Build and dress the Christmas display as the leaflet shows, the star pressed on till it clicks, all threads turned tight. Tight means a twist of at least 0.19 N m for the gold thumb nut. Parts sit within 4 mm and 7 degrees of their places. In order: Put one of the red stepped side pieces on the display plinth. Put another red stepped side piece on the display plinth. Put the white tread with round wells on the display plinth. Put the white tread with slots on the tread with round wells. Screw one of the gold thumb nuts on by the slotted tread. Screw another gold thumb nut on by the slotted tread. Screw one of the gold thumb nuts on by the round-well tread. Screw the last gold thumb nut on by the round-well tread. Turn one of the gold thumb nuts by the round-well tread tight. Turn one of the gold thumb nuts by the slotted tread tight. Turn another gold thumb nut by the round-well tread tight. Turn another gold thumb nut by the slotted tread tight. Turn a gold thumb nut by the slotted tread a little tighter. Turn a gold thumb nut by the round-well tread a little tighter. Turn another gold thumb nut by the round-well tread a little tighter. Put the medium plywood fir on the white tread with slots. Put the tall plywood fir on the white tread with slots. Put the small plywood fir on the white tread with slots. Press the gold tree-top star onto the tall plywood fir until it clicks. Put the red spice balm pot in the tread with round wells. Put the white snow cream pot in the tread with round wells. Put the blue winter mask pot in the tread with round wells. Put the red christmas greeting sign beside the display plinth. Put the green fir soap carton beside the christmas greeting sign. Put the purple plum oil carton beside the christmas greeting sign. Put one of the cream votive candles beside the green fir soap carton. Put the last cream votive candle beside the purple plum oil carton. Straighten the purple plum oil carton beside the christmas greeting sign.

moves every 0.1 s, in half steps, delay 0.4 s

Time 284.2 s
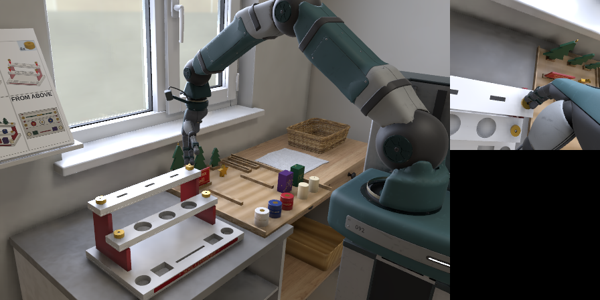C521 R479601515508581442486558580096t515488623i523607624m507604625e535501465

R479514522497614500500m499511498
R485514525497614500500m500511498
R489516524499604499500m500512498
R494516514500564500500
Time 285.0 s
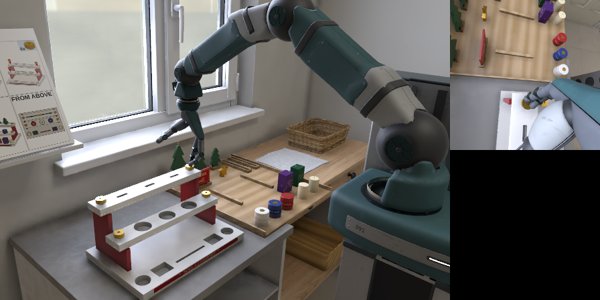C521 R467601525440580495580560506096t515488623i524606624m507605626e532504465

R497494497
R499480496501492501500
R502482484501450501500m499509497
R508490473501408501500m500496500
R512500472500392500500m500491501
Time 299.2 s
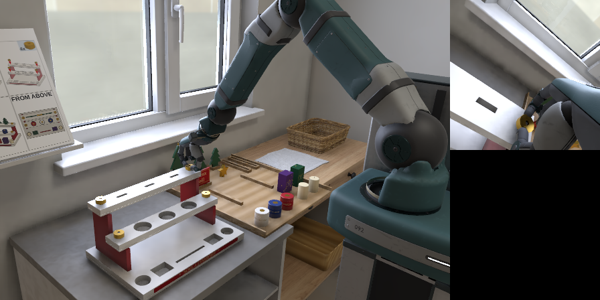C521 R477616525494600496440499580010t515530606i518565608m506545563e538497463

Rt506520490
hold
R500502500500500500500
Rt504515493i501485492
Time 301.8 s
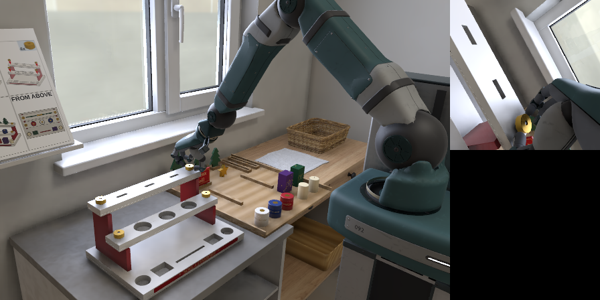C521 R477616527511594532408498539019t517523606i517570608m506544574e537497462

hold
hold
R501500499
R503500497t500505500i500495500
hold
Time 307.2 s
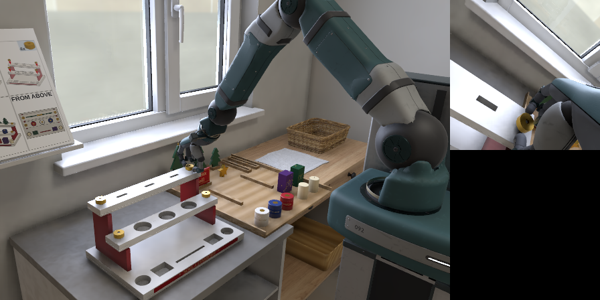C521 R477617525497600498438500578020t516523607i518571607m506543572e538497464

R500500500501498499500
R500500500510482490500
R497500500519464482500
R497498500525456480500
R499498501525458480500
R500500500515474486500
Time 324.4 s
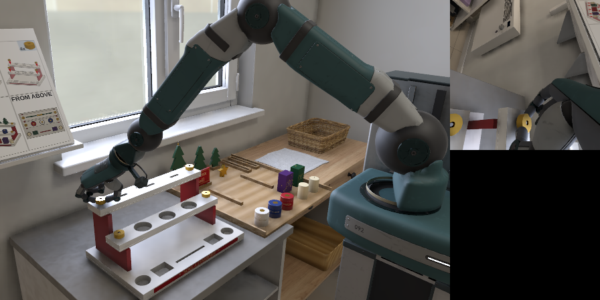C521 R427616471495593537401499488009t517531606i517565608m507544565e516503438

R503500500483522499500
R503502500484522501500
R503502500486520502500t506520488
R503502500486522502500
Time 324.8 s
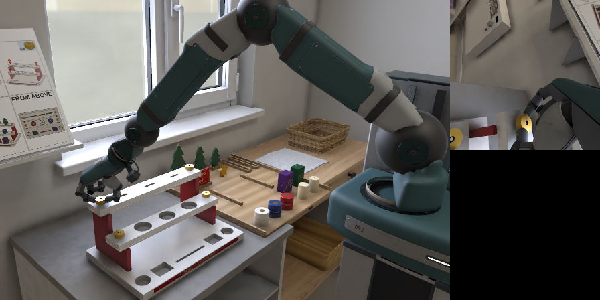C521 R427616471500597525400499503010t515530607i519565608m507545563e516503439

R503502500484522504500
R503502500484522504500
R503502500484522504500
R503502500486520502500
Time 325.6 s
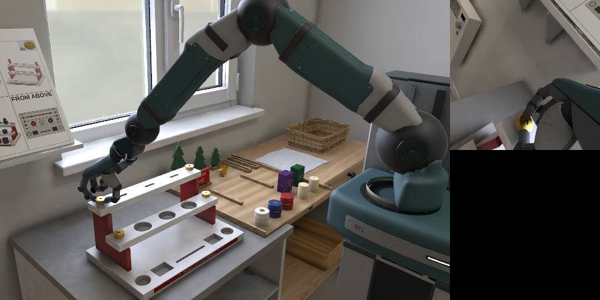C521 R427616470499600501406499534010t512531607i519565608m507545563e516504440

Rt503506498i500494498
Rt500499500i500501500
Rt499497500i500503500
Rt499494500i500505500
R501500501t502493501i499505500m500499505
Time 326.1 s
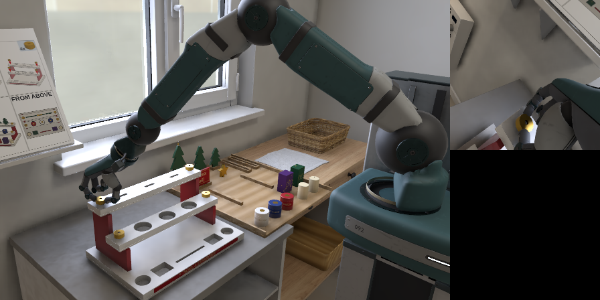C521 R427616470498600498408499539010t512531607i519565608m507545563e516504440

Rt503495500i498504500m500498507
Rt504498500i498501500m500498507
Rt503500499m500500506
Ri499499500m500500505
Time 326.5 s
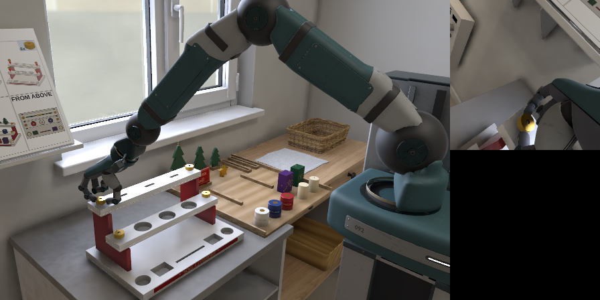C521 R427617469499600498408500539016t512526607i519569608m507545563e516504440

hold
hold
R500498500519476496500
R497498500534452493500
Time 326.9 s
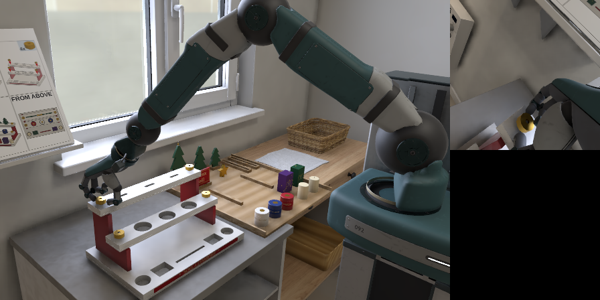C521 R427617469498600498408499539019t516523607i517571608m507544572e516504440

R497498500541446491500
R497500500540450493500
R499500499526468495500
hold
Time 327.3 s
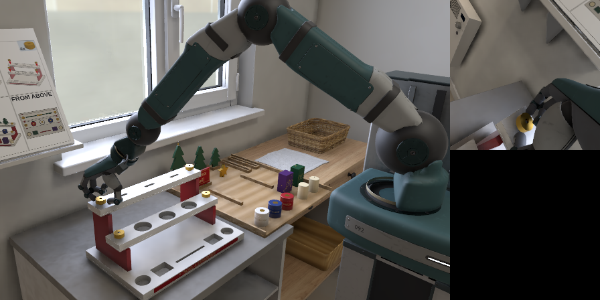C521 R427616470500600507404498527019t516523606i517571608m507543574e516503440

hold
hold
hold
R501500499t501504500i501495500
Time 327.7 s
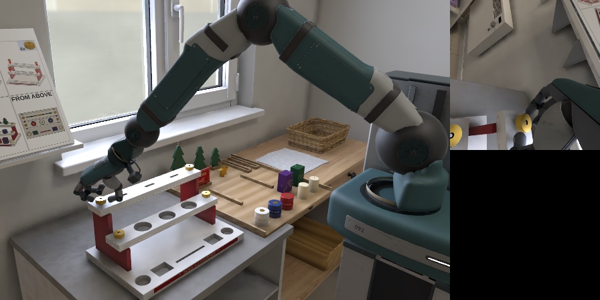C521 R427616471499596529400500497019t516523606i517571608m507543574e516503439

hold
Ri501495500
Rt500502500i500495500
Rt500502500i500499500
Rt500502500
Rt500503500
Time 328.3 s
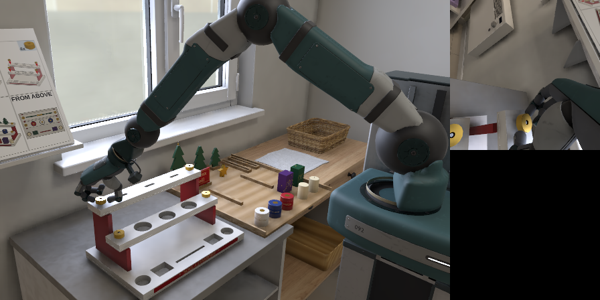C521 R427616471499596529400500497015t517526606i517567608m507543574e516503439

Rt501503500
Rt500500499i500497498
Rt501502498i501494497m500500497
Rt500504498i501492497
Rm500500497
Rt500505499m500500497
Rt501505498m500500497
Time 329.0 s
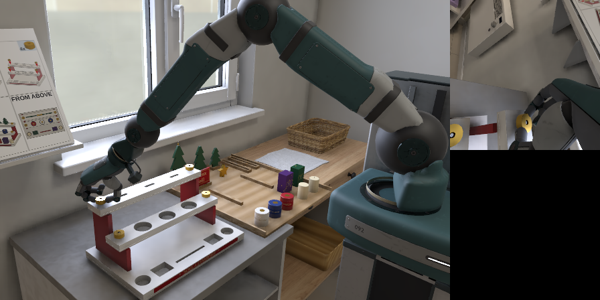C521 R427616471499596529400500497010t517529606i517565608m507543573e516503439

Rm500500497
Rt501507497i502491496m500500497
Rt501513494i503485493m500500497
Rt502519491i504481489m500500497
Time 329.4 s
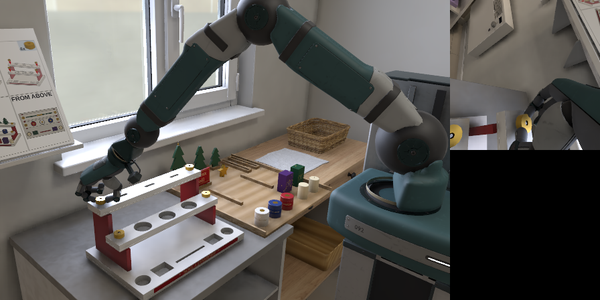C521 R427616471499596529400500497009t517530606i517565608m507544569e516503439

R503500500493508501500
R503500500486518500500t502520490i504480488m500501498
R501500501483520499500
R501500501483522502500m500501498
R503500500483522502500
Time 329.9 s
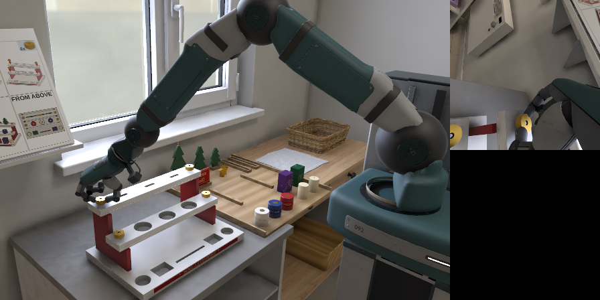C521 R427616471499596529400500498009t517530606i518565608m507544565e516503439

R504500502484522501500
R504502502484522504500
R504502502484522504500
R504502502484522504500
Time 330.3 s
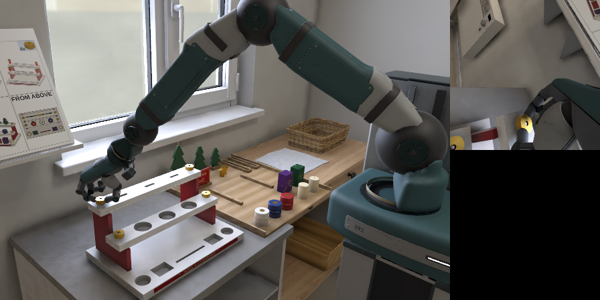C521 R427616470502599516401499514010t514530607i517565608m507545563e516504439

R504502502484522504500t508521488i504480489
R504502502486522505500
R504502502486522505500
R504502502486522505500
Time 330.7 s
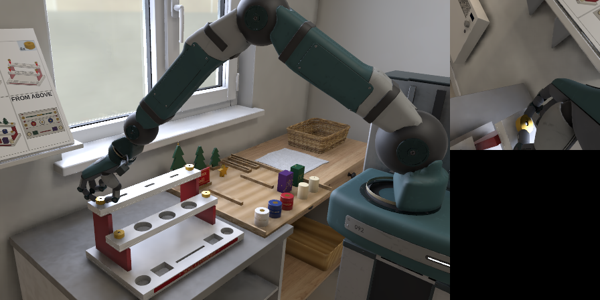C521 R427616470501600505404499529010t512530607i518565608m507545562e516504440

R504502502487520507500
R504502502493512504500
R504502502497506500500
hold
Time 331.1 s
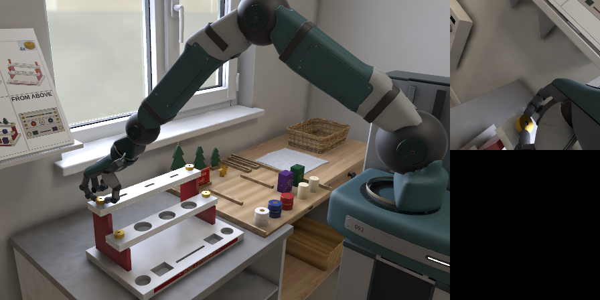C521 R427616469497600496409499542010t512530607i519565608m507545562e516504440

Rt511521488
R503502500t509516492i502484492
Rt503506498i500494498
Rt500499500i500501500
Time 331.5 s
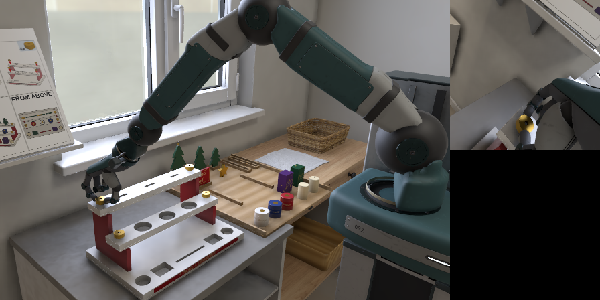C521 R427616469494599490413500550010t511530607i519565608m507545562e516503440

Rt499496501i500503500
Rt499494501i500505500
Rt502493501i499505500m500499505
Rt504496499i498504499m500499506
Rt504499499i498501499m500501507
R500500500500500500500t503500499m499500506
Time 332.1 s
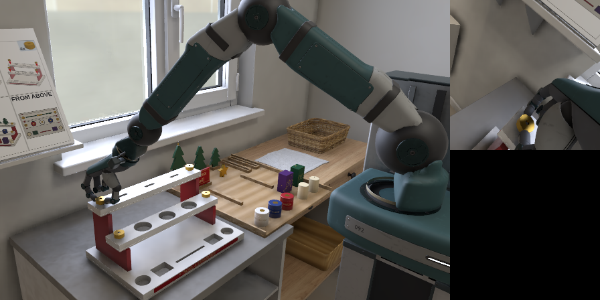C521 R427616469494599490413500550012t511529607i519567608m507545562e516503440

Rm499500505
Rm500499504
Rt501500500
hold
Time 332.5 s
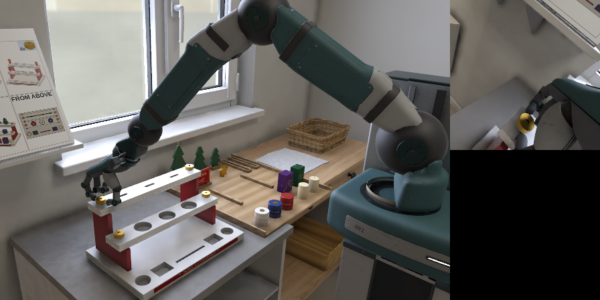C521 R427617469494599490413500550020t515523607i517571607m507544569e516503440

R497496497501498501500
R489484480506490500500
R479474454510478499500
R462482421517462498500
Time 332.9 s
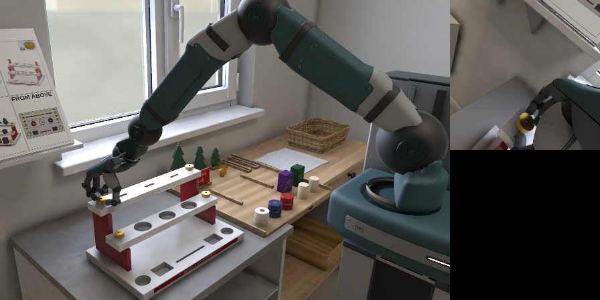C521 R427617469494599490413500550019t516523606i517571607m506543574e516504440

R448496395526450498500
R443504384528444498500
R443506384528444501500
R444506382528446501500
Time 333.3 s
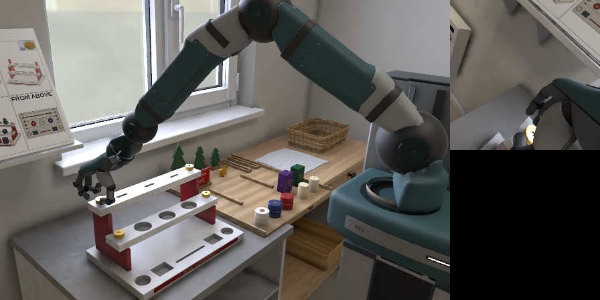C521 R424613463495600495408497539019t516523606i517571607m507543574e516502438

R445504379528446504500
R445504379530448505500
R446504381528448507500
R447506379528450507500
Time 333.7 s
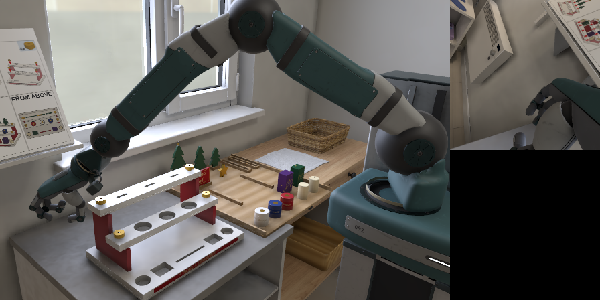C521 R410614436493598517400495492019t516523606i517571607m507543574e509507425

R451506389528454507500
R470504430517472506500
R491500473506490503500
hold
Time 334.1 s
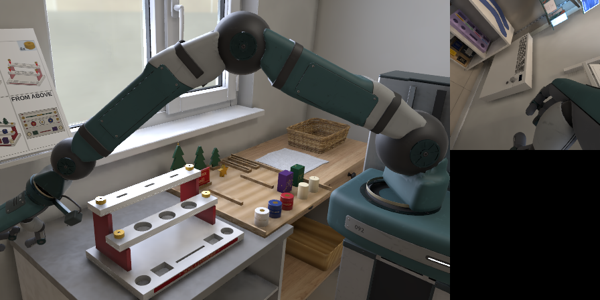C521 R399614415482593531410497457019t516523606i517571607m507543574e506513416

hold
hold
hold
B497500500
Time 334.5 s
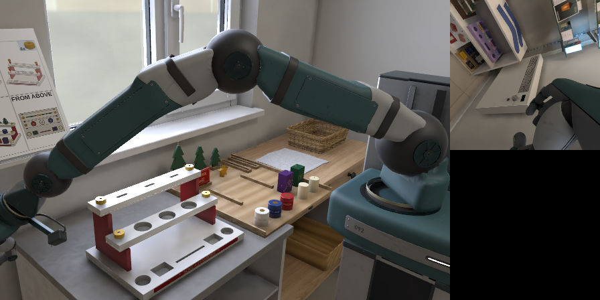C521 R393615403473589537419500442019t516523606i517571607m507543574e503519409

R500500500 B489500500
B477500500
B465500500
B455500501
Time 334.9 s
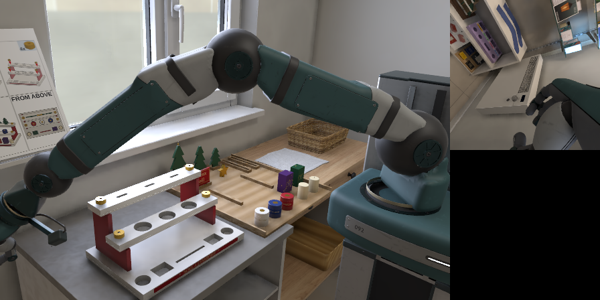C521 R393615403473589537419500442019t516523606i517571607m507543574e503519409

B447500501
B441500501
B437500500
B436500500
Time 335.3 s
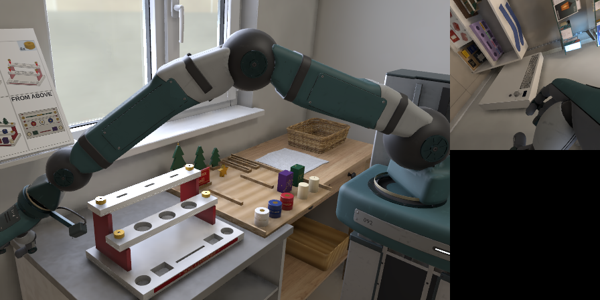C521 R401615411473589537419500442019t516523606i517571607m507543574e509519416

R500500500 B438500501
B442500501
B448500501
B456500500
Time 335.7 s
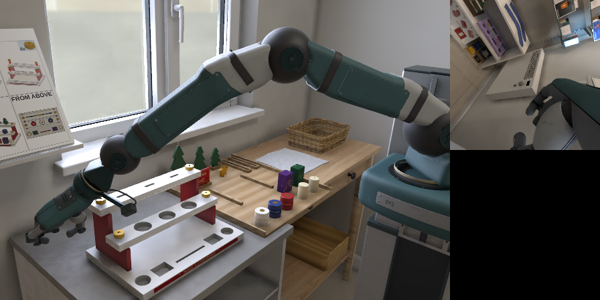C521 R421615433473589537419500442019t516523606i517571607m507543574e531519439

B466500500
B477500500
B490500500
hold
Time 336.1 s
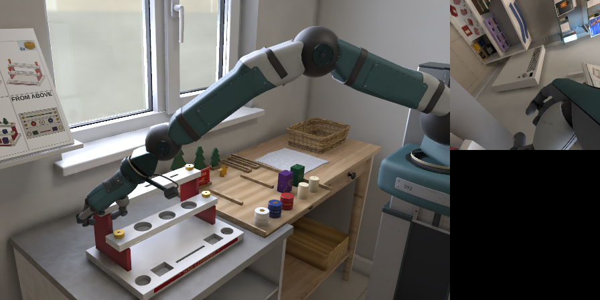C521 R437615449473589537419500441019t516523606i517571607m507543574e547519456

hold
hold
hold
R507526507
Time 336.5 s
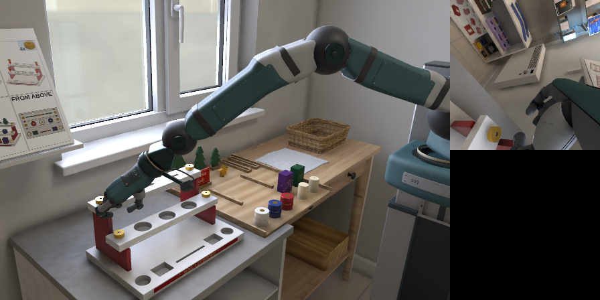C521 R442615454473589537419500441019t516523606i517571607m507543574e551519460

R509552516500502500500
R496558525500504500500
R483550526500504500500
R485530516
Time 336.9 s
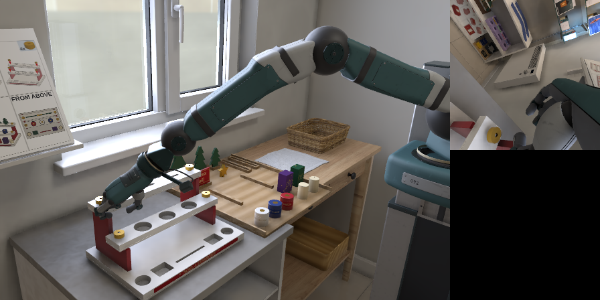C521 R441615454473589537419500441019t516523606i517571607m507543574e551519460

hold
hold
hold
R499510501496506498500
